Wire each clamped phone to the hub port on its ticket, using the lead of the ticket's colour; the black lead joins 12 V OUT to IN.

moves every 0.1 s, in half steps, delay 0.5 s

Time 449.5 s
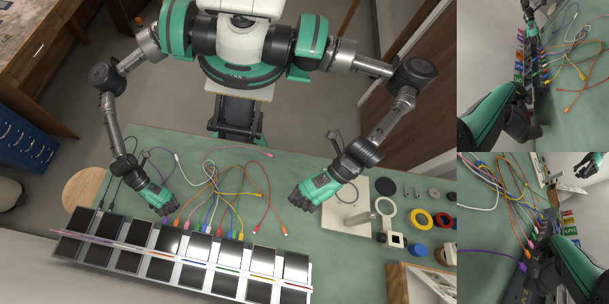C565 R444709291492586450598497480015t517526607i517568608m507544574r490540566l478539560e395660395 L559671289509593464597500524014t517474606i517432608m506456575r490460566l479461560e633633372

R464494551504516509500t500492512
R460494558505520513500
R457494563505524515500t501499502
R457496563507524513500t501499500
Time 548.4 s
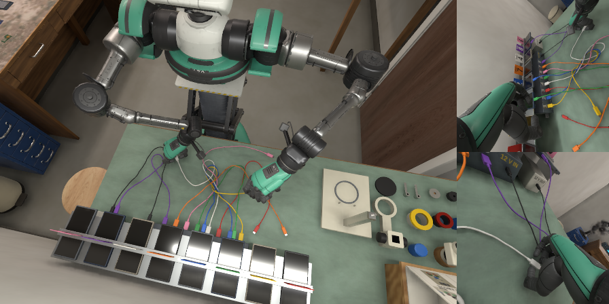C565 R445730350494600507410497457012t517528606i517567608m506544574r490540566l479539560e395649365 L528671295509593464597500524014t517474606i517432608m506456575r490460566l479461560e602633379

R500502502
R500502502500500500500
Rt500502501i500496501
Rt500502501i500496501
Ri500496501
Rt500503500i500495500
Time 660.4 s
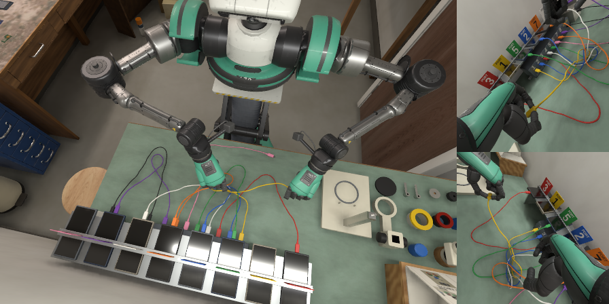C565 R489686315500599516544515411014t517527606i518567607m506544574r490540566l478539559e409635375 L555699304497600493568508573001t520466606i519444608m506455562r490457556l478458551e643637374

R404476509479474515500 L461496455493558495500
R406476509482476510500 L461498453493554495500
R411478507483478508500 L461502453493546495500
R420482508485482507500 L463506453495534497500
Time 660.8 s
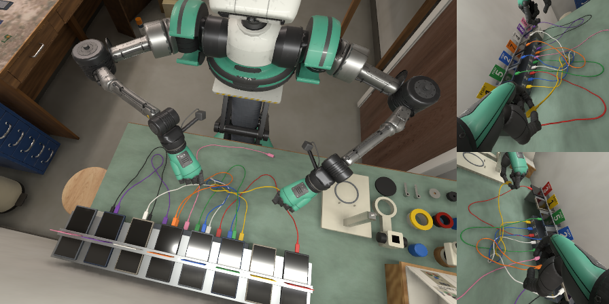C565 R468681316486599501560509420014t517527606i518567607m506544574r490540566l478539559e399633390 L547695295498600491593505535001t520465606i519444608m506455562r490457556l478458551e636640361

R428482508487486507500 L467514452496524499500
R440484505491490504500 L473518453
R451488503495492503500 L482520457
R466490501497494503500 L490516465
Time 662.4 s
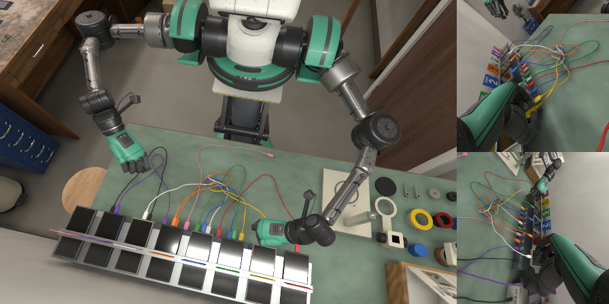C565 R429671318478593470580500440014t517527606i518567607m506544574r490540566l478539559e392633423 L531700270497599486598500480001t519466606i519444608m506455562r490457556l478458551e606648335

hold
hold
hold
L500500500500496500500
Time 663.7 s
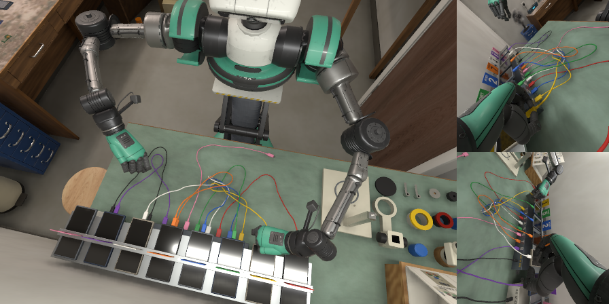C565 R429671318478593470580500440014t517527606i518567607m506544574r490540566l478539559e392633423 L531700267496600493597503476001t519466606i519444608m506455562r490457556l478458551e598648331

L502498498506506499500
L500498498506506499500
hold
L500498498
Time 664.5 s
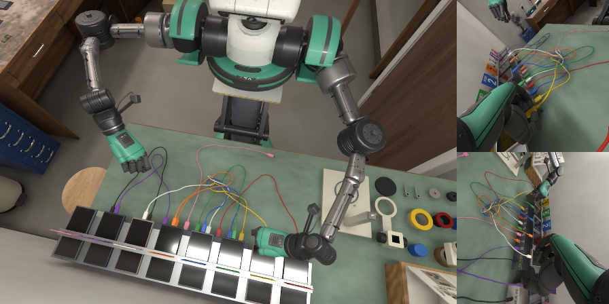C565 R429671318478593470580500440014t517527606i518567607m506544574r490540566l478539559e392633423 L531700266496600497596503473001t519466606i519444608m506455562r490457556l478458551e594648330

hold
hold
L500500498t498489495
R500500498 L500500500
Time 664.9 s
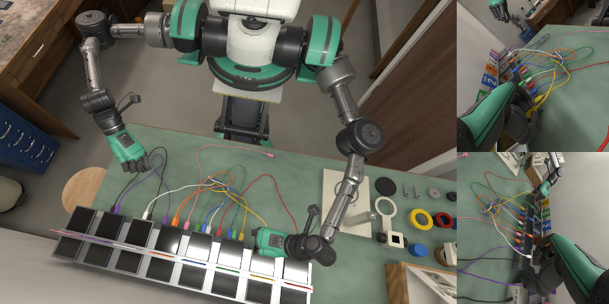C565 R429671318478593470580500440014t517527606i518567607m506544574r490540566l478539559e392633423 L531700266496600497596503472001t520466606i519444608m506455562r490457556l478458551e593648330

hold
hold
hold
hold
hold
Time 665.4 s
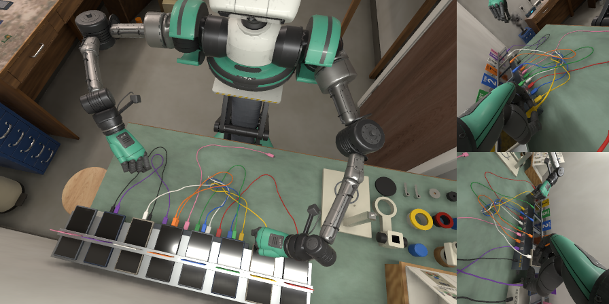C565 R429671318478593470580500440014t517527606i518567607m506544574r490540566l478539559e392633423 L531700266496600497596503472001t520466606i519444608m506455562r490457556l478458551e594648330

L498500500
L498500502
hold
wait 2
L498500502500502500500t501484492i504516489m500500501r500500501
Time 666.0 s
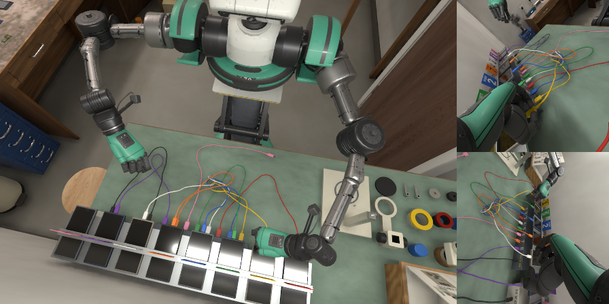C565 R429671318478593470580500440014t517527606i518567607m506544574r490540566l478539559e392633423 L531700266496600497596503473001t519466606i519444608m506455562r490457556l478458551e594648330

L498500502498502500500t501481489i504518486
L500500500496502501500t501480489i504519486
L501500496496502501500
L501500494i504519486m500500499r500500499
L498500492
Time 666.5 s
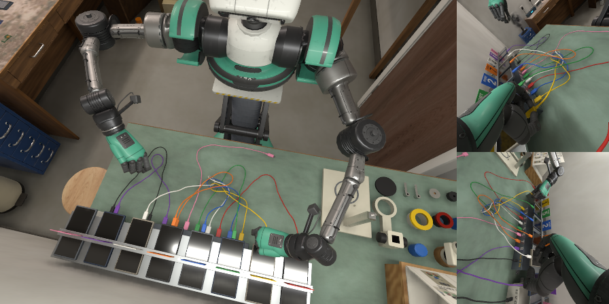C565 R429671318478593470580500440014t517527606i518567607m506544574r490540566l478539559e392633423 L531700267496600497596503473001t518466606i519444608m506455562r490457556l478458551e594648330

L498498492498500500500
L500498490
hold
hold
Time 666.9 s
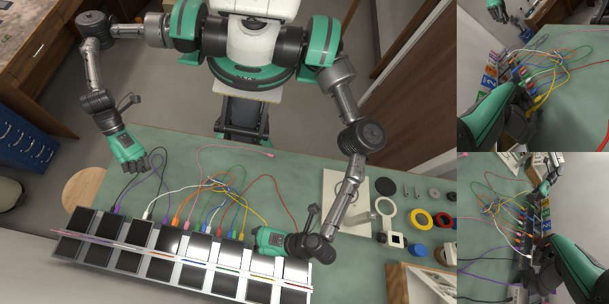C565 R429671318478593470580500440014t517527606i518567607m506544574r490540566l478539559e392633423 L531700267496600495596503471000t518465606i519444607m506455563r490457556l478458551e595648331

hold
L499500494
L500500500
L501500504
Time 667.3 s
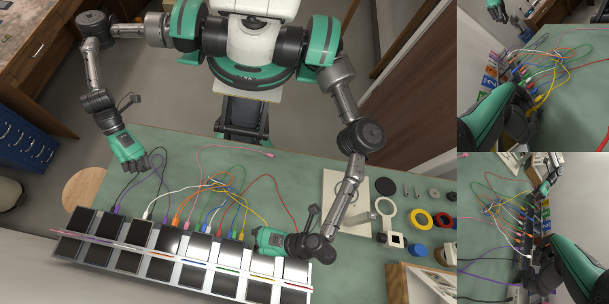C565 R429671318478593470580500440014t517527606i518567607m506544574r490540566l478539559e392633423 L531700266496600494596503471000t519465606i519445607m506455562r490457556l478458551e594648330

L501500506
L501498506
hold
hold
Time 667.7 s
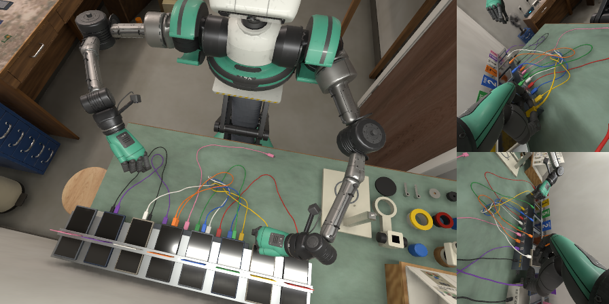C565 R429671318478593470580500440014t517527606i518567607m506544574r490540566l478539559e392633423 L531700266495600494596503471000t518465606i519445607m506455562r490457556l478458551e595648330

hold
hold
L500500502502488500500
L501498504502478500500
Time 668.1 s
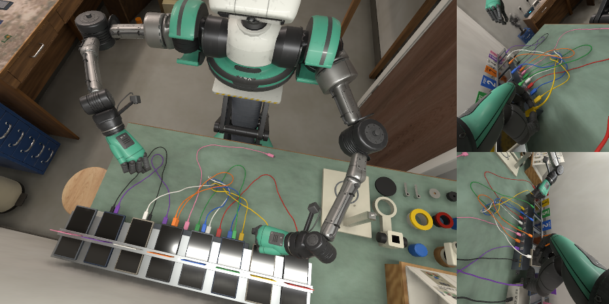C565 R429671318478593470580500440014t517527606i518567607m506544574r490540566l478539559e392633423 L531700267495600494596503471000t517465606i519444607m506455562r490457556l478458551e596649331

L503498503502478500500
L500498502502482502500
L500500500502488500500t505480489
L500500498500492500500
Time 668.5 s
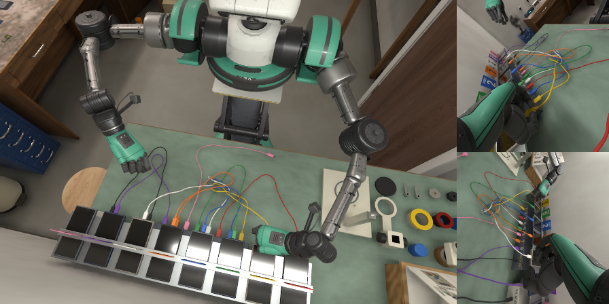C565 R429671318478593470580500440014t517527606i518567607m506544574r490540566l478539559e392633423 L531700267496600494596503472000t516465606i519445607m506455562r490457556l478458551e597649331

L500500498500496500500
hold
L500498502
hold
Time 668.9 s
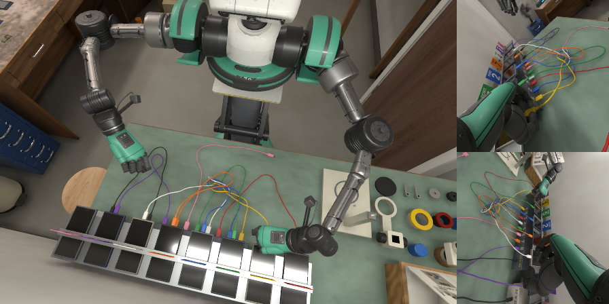C565 R429671318478593470580500440014t517527606i518567607m506544574r490540566l478539559e392633423 L531700268496600495599503486000t516465606i519445607m506455562r490457556l478458551e601649333

hold
hold
L498500500502500500500
hold
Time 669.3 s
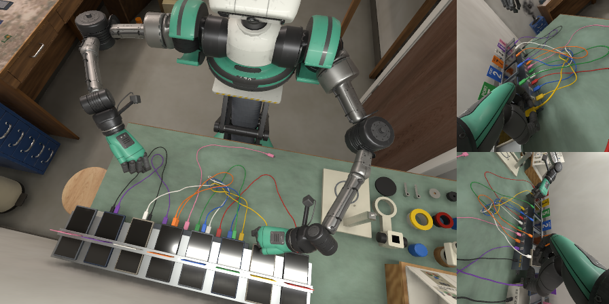C565 R429671318478593470580500440014t517527606i518567607m506544574r490540566l478539559e392633423 L531700267497600495599503489000t517465606i519445607m506455562r490457556l478458551e602649333

L500498498502498500500
L501498494
L499498494
hold
L499500496
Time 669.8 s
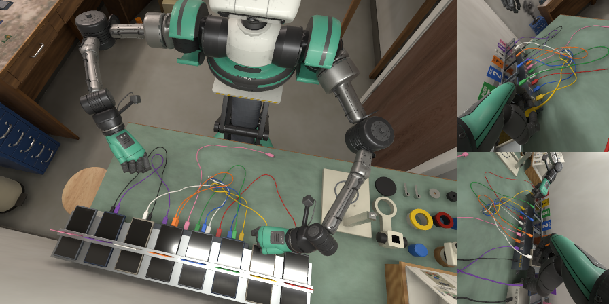C565 R429671318478593470580500440014t517527606i518567607m506544574r490540566l478539559e392633423 L531700267497600496599503489000t517465606i519445607m506455562r490457556l478458551e602649333

L499500496
hold
hold
L500500500
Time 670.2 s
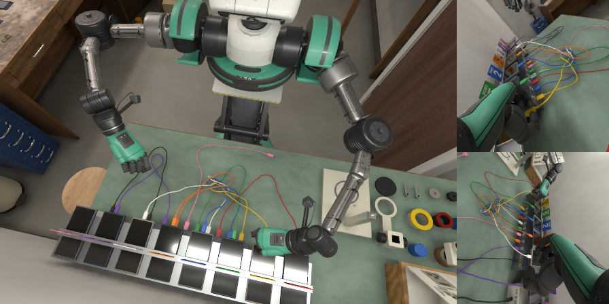C565 R429671318478593470580500440014t517527606i518567607m506544574r490540566l478539559e392633423 L531700267497600497600503490000t517465606i519445607m506455562r490457556l478458551e600649333

L501500504
L501498506
L501498506e506492501
L501498504
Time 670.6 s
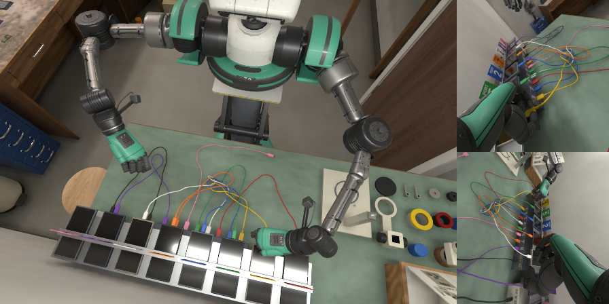C565 R429671318478593470580500440014t517527606i518567607m506544574r490540566l478539559e392633423 L531700266497600496599503490000t518465606i519445607m506455562r490457556l478458551e600649332

hold
L500498498
hold
hold
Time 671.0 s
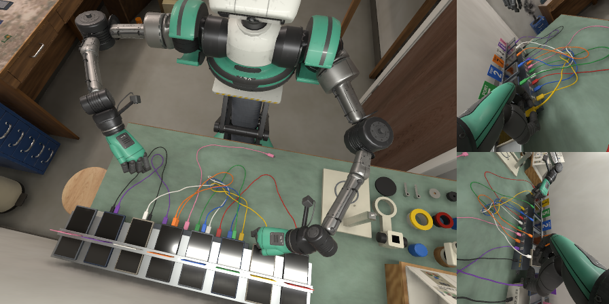C565 R429671318478593470580500440014t517527606i518567607m506544574r490540566l478539559e392633423 L531700267497600496600503490000t517465606i519445607m506455562r490457556l478458551e601649333

hold
hold
L498500498
hold
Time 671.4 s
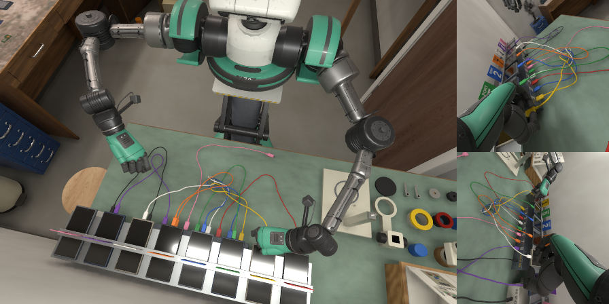C565 R429671318478593470580500440014t517527606i518567607m506544574r490540566l478539559e392633423 L531700267497600496600503490000t517465606i519445607m506455562r490457556l478458551e601648333

hold
L500498498
L499498496
L499498494
hold
L499498494
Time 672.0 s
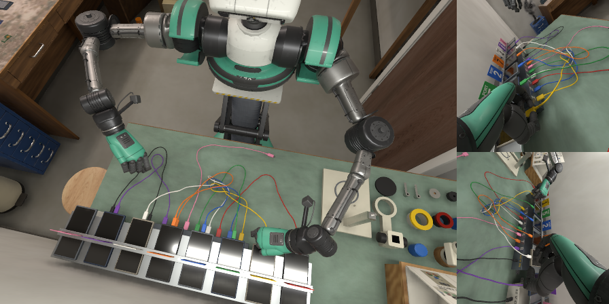C565 R429671318478593470580500440014t517527606i518567607m506544574r490540566l478539559e392633423 L531700267497600497600503490000t517465606i519445607m506455562r490457556l478458551e601648332

hold
hold
hold
L499500496496502501500
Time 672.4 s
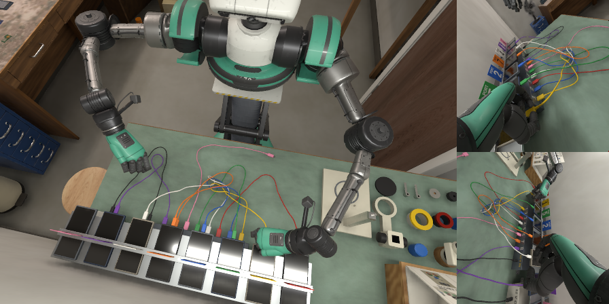C565 R429671318478593470580500440014t517527606i518567607m506544574r490540566l478539559e392633423 L531700266497600497599503490000t518465606i519445607m506455562r490457556l478458551e600648332

L499502496492504502500t504480488i504519487
L501502494490506502500
L502500491492504502500
L502500491494502501500
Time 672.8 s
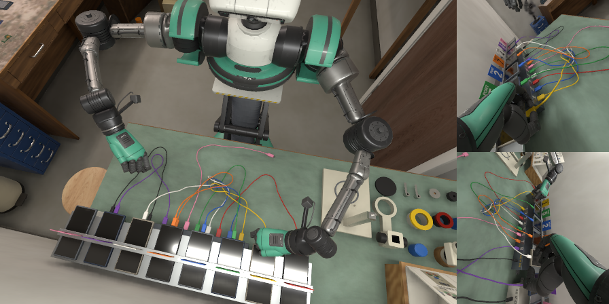C565 R429671318478593470580500440014t517527606i518567607m506544574r490540566l478539559e392633423 L530700266497600496599503490000t518465606i519445607m506455562r490457556l478458551e600648332

L502502489496502501500
L504502489
hold
hold
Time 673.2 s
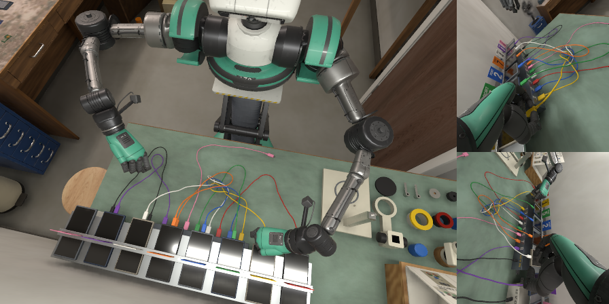C565 R429671318478593470580500440014t517527606i518567607m506544574r490540566l478539559e392633423 L530700266496600493599503488000t519465606i519444607m506455562r490457556l478458551e601649333

L502500491498508500500t500481490
L500500492496516501500
L502500491496518501500
L504502491496516501500
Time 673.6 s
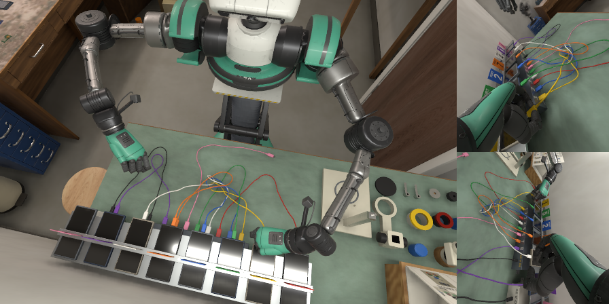C565 R429671318478593470580500440014t517527606i518567607m506544574r490540566l478539559e392633423 L530700265495599489599503485000t522465606i519444608m506455562r490457556l478458551e601649333

L504502489496512501500
L502502489498506500500
L502500489
L502500489
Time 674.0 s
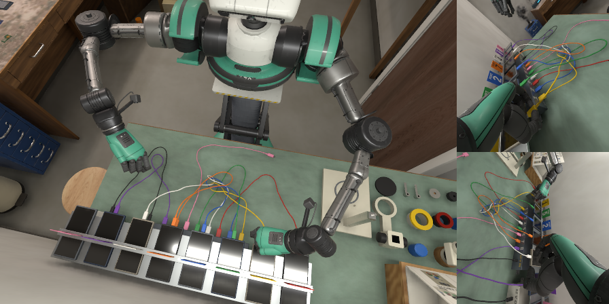C565 R429671318478593470580500440014t517527606i518567607m506544574r490540566l478539559e392633423 L530700265494599488598503479000t522464606i519444608m506455562r490457556l478458551e599649332

hold
Lt497482490i505520485
hold
hold
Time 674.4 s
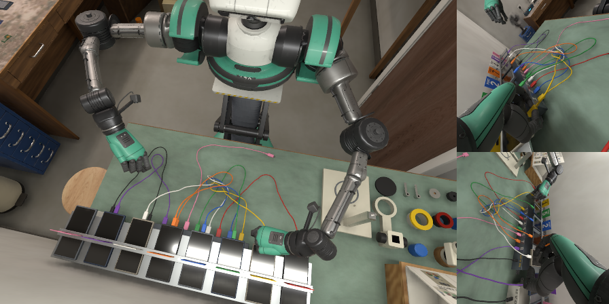C565 R429671318478593470580500440014t517527606i518567607m506544574r490540566l478539559e392633423 L530700265492599486595503470000t523464606i519444608m506455562r490457556l478458551e597649332

L500500490498506500500
L500500490498512500500
L500500490498514500500
L499500488498512500500
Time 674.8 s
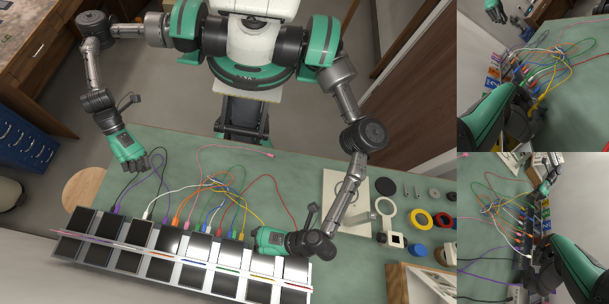C565 R429671318478593470580500440014t517527606i518567607m506544574r490540566l478539559e392633423 L530700265492599487595503470000t523464606i519444608m506455562r490457556l478458551e597649331

L499500488498508500500
L501500485498504500500
hold
R499502496500500500500 Lt496482490i505520484
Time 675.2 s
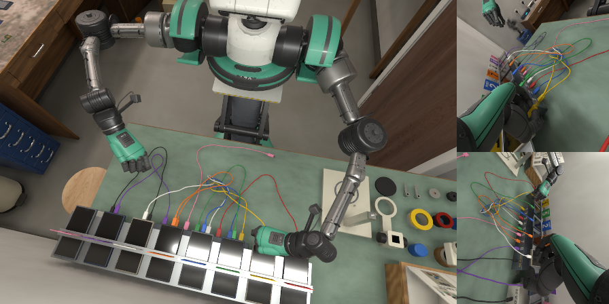C565 R429671318478593470580500440014t517527606i518567607m506544574r490540566l478539559e392633423 L530700265492599486594503465000t523464606i519444608m506455562r490457556l478458551e596649331

L499500488500500500500
hold
hold
L498500492498502500500
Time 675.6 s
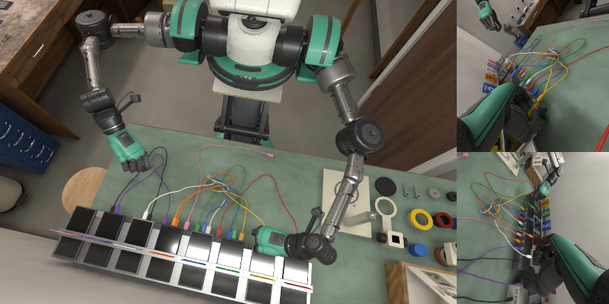C565 R429671318478593470580500440014t517527606i518567607m506544574r490540566l478539559e392633423 L530700264491598485592503460000t523464606i519444608m506455562r490457556l478458551e594649330

L498500492496504501500
L498500490t495482490i505521484
L498500490498502500500
L498500490498502500500
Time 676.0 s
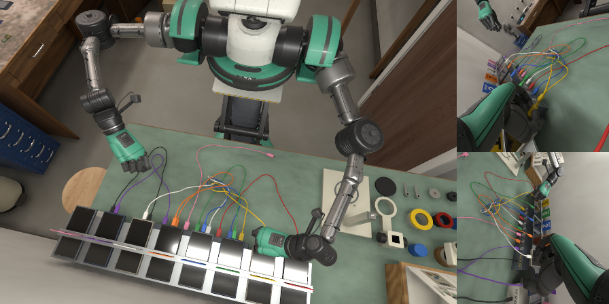C565 R429671318478593470580500440014t517527606i518567607m506544574r490540566l478539559e392633423 L530700264490598485591503459000t523464606i519444608m506455562r490457556l478458551e594649330

L497500488498502500500
hold
hold
hold
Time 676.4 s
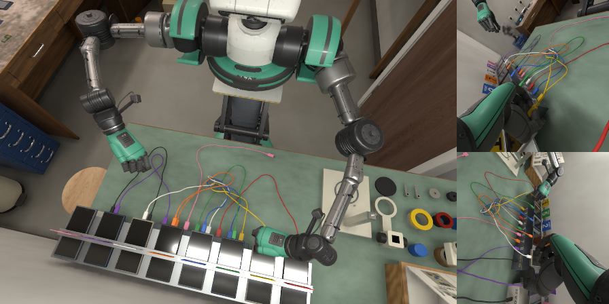C565 R429671318478593470580500440014t517527606i518567607m506544574r490540566l478539559e392633423 L530700264490598484591502458000t523464606i519444608m506455562r490457556l478458551e594649330

R508504498500498500500t500501500i500499500 L498500492t497491496i503512493
R521508502502494500500t500505499i500496499m500500499r500500499l501500499 L499500496t500499500i500501500
R534514507502490500500t500502500i500499500m500500501r500500501l501500500 L500500498t500501500i500499500
R547518510502486498500t501506498i501495498m500500498r500500498l501500499 L500500500t500501500i500499500
R561522515502482498500t500499501i500501501m500500501r500500501l500500501 L500500502t499502500i500499499
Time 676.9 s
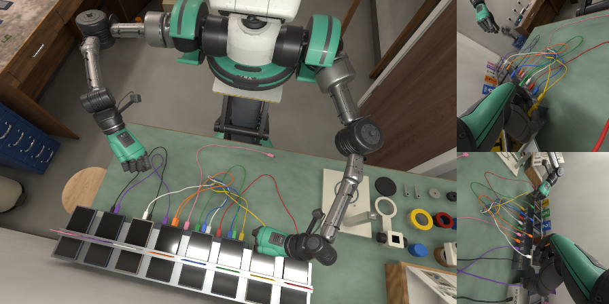C565 R429671318478593470580500440014t517527606i518567607m506544574r490540566l478539559e392633423 L530700264489598483590502457000t522464606i519444608m506455562r490457556l478458551e594649330

R572524519503476497500t500498501 L501496506t500503501i500498500
R583528523505470497500r500500501 L502486510t497509501i499490499m500501504r500502504l500501503
R587530524505464497500e499500467 L507476513t495510499i499490499m500501506r500501503
R589530523505460497500e503498456 L514466517500496500500t495505499i499493499m500500507r500502507l501502506
